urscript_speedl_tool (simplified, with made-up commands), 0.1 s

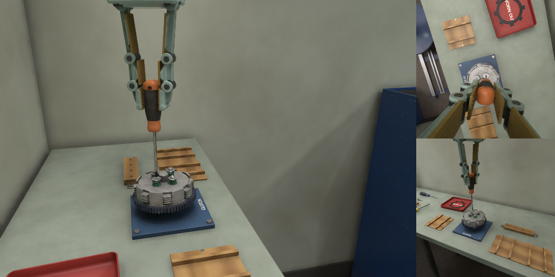R -107 126 625, 0 100 0, -99 0 16, 31. Base. Camera 395, 0 32 95, 100 0 0

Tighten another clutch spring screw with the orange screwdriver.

speedl(in_tool([0.005, -0.001, 0.000, 0.00, 0.00, 1.46]), a=5)
rq_move(224)
set_base([0.000, 0.000, 0.00])
